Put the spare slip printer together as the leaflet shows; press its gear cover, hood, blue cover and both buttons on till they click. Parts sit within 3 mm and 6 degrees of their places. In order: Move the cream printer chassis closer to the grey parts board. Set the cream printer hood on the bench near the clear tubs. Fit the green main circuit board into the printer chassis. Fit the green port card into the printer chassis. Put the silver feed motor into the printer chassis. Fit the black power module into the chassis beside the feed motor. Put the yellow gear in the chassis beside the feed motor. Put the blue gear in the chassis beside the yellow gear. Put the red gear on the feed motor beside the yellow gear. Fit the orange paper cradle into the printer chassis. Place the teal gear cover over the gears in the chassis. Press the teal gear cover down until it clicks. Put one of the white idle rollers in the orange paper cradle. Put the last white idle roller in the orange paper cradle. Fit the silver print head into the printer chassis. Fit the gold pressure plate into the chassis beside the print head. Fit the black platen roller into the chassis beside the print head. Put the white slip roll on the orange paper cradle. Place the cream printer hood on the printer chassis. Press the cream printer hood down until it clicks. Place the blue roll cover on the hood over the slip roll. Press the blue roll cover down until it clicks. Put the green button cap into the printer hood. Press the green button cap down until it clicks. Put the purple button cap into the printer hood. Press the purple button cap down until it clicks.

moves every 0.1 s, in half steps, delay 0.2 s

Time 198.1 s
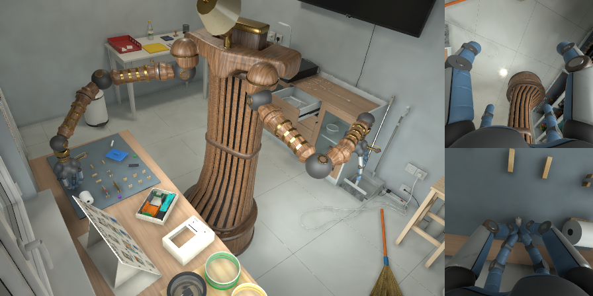C538 R314808555500600500504500400010t500485677i515501677m502515677r485499677e348692643 L686765568500600500522500402196t500610679i610500679m500390679r390500679e613709497

R519500561500504498500
R517504549e496492538
R511508534e498494516
R506512517e499508504
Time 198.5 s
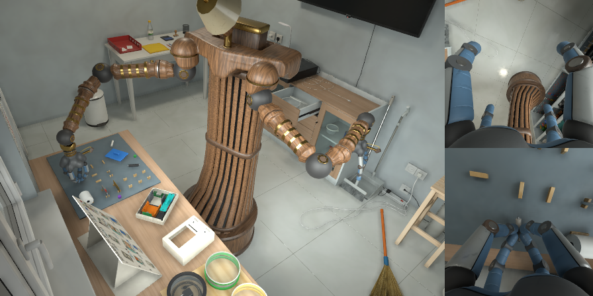C538 R319807569501600500501500400010t500485677i515501677m502515677r485499677e347688658 L686765568500600500522500402196t500610679i610500679m500390679r390500679e613709497

R503514508e500514498
R501510504
hold
hold
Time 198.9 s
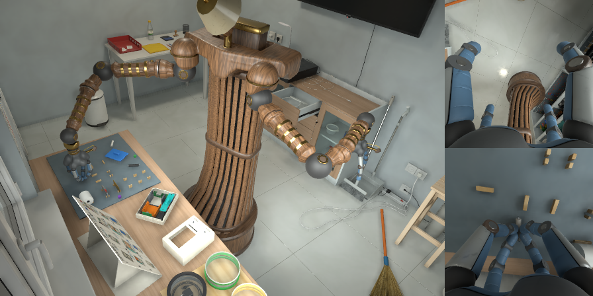C538 R320810572501600501501501400010t500485677i515501677m502515677r485499677e347689659 L686765568500600500522500402196t500610679i610500679m500390679r390500679e613709497

Ri497499498
Rt500499500i500499499m498499499r501501499
Rt500494502i506499501m498505501r495501501
Rt500491502i509499502m498509501r491501501
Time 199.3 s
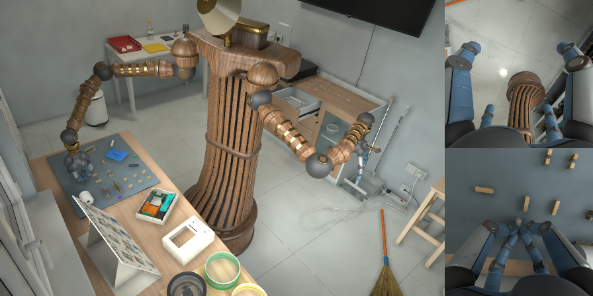C538 R320810572501600501501501400010t500485676i515501677m502515677r485499677e347689659 L686765568500600500522500402196t500610679i610500679m500390679r390500679e613709497

Rt500491502i509499502m499510502r490501502
Rr494501501
Rm500503501
R500490502
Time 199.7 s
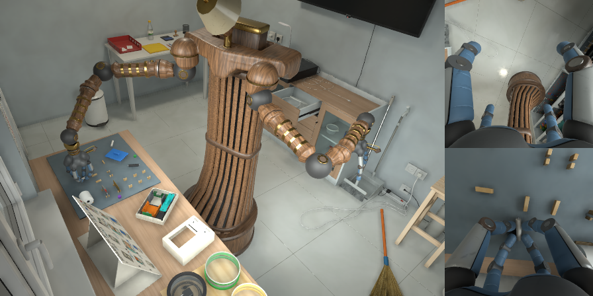C538 R320810572501600501501501400029t500475679i524500678m500524679r476500679e347689659 L686765568500600500522500402196t500610679i610500679m500390679r390500679e613709497

R500482502
R500476502
R502476502
R500484502
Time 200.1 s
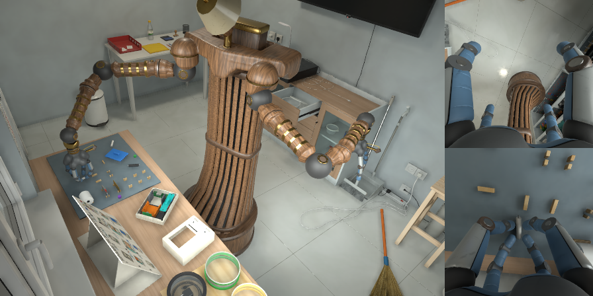C538 R320808572501600501501501400030t500475679i525500679m500525679r476500679e347688659 L686765568500600500522500402196t500610679i610500679m500390679r390500679e613709497

hold
hold
hold
hold
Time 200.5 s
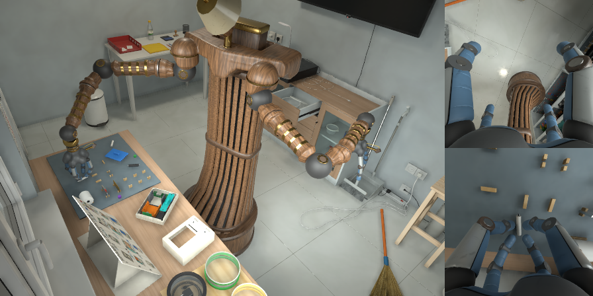C538 R320805572501600501501501400030t500475679i525500679m500525679r476500679e347686660 L686765568500600500522500402196t500610679i610500679m500390679r390500679e613709497

Ri501500501r499500501
Rt500488504i517500506m500512504r483500506
Rt500461508i556500508m500540508r447500508
Rt500441506i597500492m500567504r406500494
Rt500439498i593500479m500570496r408500481
Rt500453492m500549492r438500477
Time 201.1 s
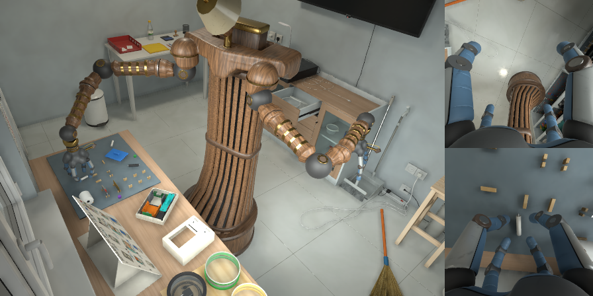C538 R320805572501600501501501400080t500449686i559500688m500549686r443500687e347686660 L686765568500600500522500402196t500610679i610500679m500390679r390500679e613709497

Rt500473493i526500485m500524493r472500483
Ri516500488r488500491
Rr488500490
hold
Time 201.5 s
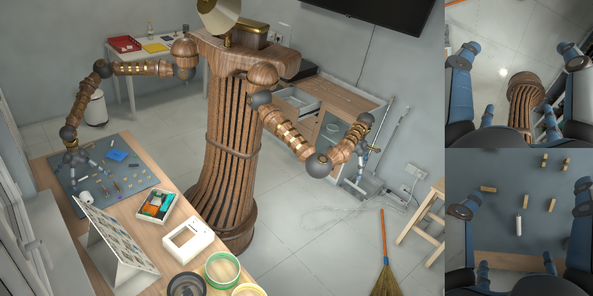C538 R320805572501600501501501400195t500391680i638500665m500608680r364500666e347686660 L686765568500600500522500402196t500610679i610500679m500390679r390500679e613709497

Rt500503500m500499500
Rt500511500m500493500
R502498502t500512500i501500499m500488500
R502496502t500510500m500489500
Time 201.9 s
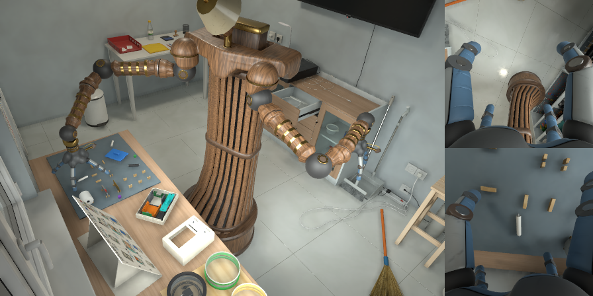C538 R320805572501600501501501400195t500392679i645500658m500609679r354500658e347686660 L686765568500600500522500402196t500610679i610500679m500390679r390500679e613709497

R500494502t500507500m500489500
R500494502500498500500t500505500m500489500
R502494502500496500500t500505500m500489500
R502494502500494500500t500506499m500489499
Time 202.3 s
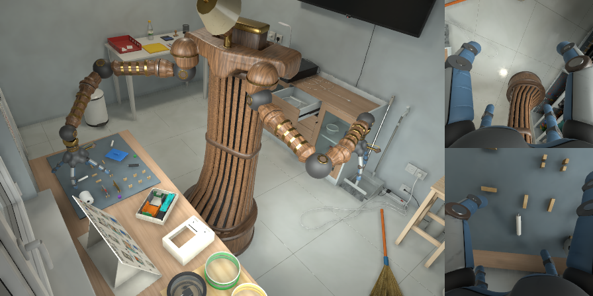C538 R320804572501600501502501400166t500406680i646500657m500592679r354500657e347686660 L686765568500600500522500402196t500610679i610500679m500390679r390500679e613709497

R502494502500492500500t500507500m500489500
R501494504500492500500t500508500m500488500
R501494504500492500500t500508500m500487500
R501496504500492500500t500508500m500488500e499494492
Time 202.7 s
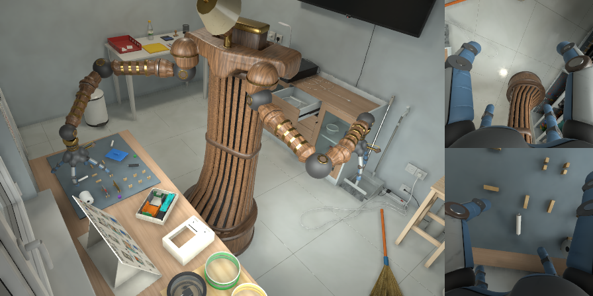C538 R320803572501600501507501400147t500413679i646500657m500580679r354500657e347685661 L686765568500600500522500402196t500610679i610500679m500390679r390500679e613709497

R502498502500492500500t500508500m500488500
R502496502500490502500t500508500m500488500
R501496504500488502500t500508500m500488500
R501496506500488500500t500509500m500488500
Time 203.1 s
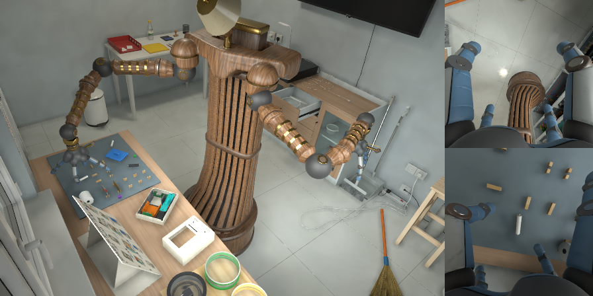C538 R321803572501600501513501401122t500424679i646500657m500565679r354500657e347684660 L686765568500600500522500402196t500610679i610500679m500390679r390500679e613709497

R501496504498488500500t500511500m500488500
R501498504498488500500t500512500m500488500
R503498505500486500500t500512500m500488500
R503498505500484500500t500513500m500488500
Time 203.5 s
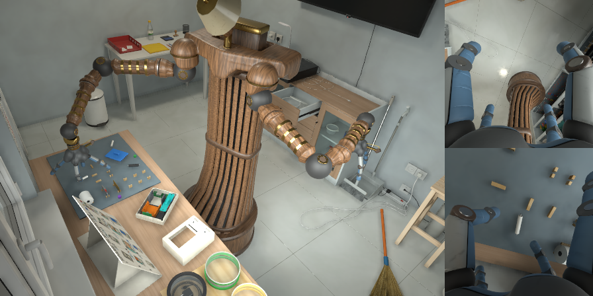C538 R321802573500600500523500403095t500436679i646500657m500551679r354500657e347683662 L686765568500600500522500402196t500610679i610500679m500390679r390500679e613709497

R501498504500484502500t500513500m500488500
R501498504500486502500t500513500m500488500
R503498505500486500500t500513500m500487500
R503498505500484500500t500513500m500487500e500498498
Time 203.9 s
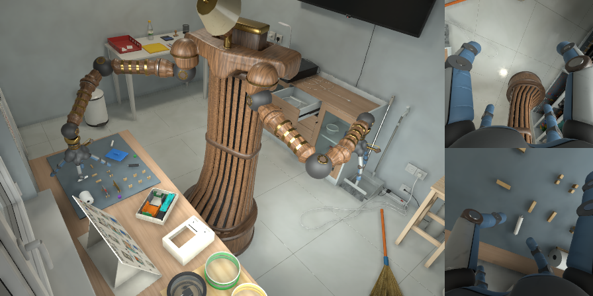C538 R321802574499600501534501406064t500452679i646500657m500536679r354500657e347684663 L686765568500600500522500402196t500610679i610500679m500390679r390500679e613709497

R501500504498484500500t500513499m500489499
R501500504498486500500t500513499
R503500505500486500500t500513500
R503498505500486502500t500501499i499500501m500497499r501500501
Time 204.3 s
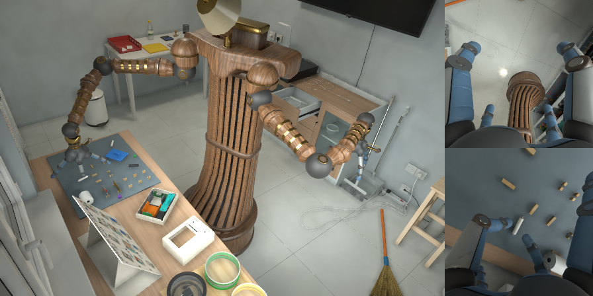C538 R322802574499600500545500411033t500469679i646500657m500522679r354500657e347683664 L686765568500600500522500402196t500610679i610500679m500390679r390500679e613709497

R501500504500486502500t500499500i499500500m500500501r500499500
R501500504500488500500t500504500i500500499m500500501
R501500504498488500500t500505499i499500501m500497498r501500501e498496498
R501502504498488500500t500501500i501500499m500499500r500501500
